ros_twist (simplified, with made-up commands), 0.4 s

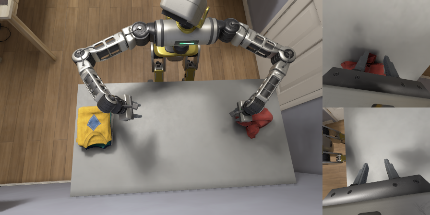R 411 -256 1008, -4 54 -84, 100 5 -1, 46. L 442 297 876, 0 0 -100, -100 3 0, 44. Base. Camera 639 -195 1902, -26 6 -96, 8 100 4

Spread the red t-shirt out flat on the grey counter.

right_twist: {linear: {x: 0.000, y: 0.000, z: 0.000}, angular: {x: 0.00, y: 0.00, z: 0.00}}
right_gripper: {position: 0.046}
left_twist: {linear: {x: 0.014, y: 0.056, z: -0.043}, angular: {x: 0.00, y: 0.00, z: 0.00}}
left_gripper: {position: 0.044}
cmd_vel: {linear: {x: 0.000, y: 0.000}, angular: {z: 0.000}}
